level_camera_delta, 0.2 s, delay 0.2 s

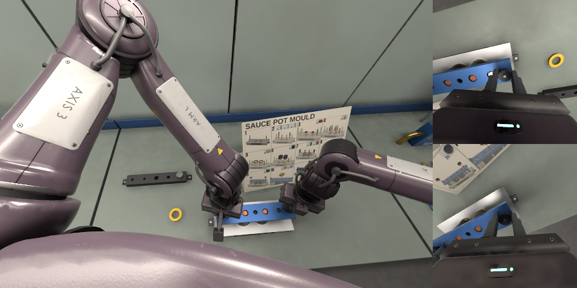R 243 610 178, 0 100 0, 94 0 -33, 29. L 16 612 160, 0 100 0, -98 0 22, 28. Base. Camera 1585, 0 81 58, 100 0 0

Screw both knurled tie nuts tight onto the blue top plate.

R500500500500500500515 L500499500500500500515
